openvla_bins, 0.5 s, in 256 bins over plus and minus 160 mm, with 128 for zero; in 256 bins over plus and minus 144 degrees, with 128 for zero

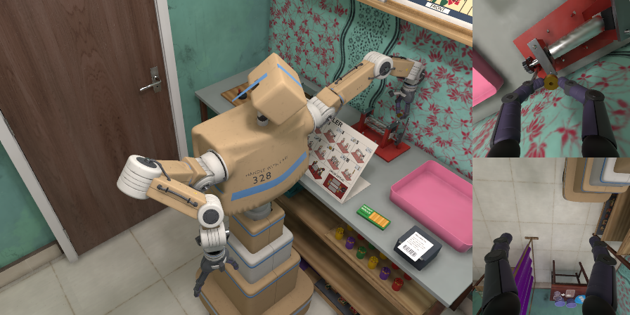R -60 376 1220, 1 72 69, 80 -43 43, 126, tips 0 -74 146, 0 74 147. L 769 -203 1857, 1 72 69, -14 -68 71, 19, tips 0 18 145, 0 -18 146. Base. Camera 1345, -2 -72 -69

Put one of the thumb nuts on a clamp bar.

128 128 128 128 128 128 255 128 128 128 128 128 128 128 134 134 128 128 128 10 128 128 128 128 128 128 128 128 128
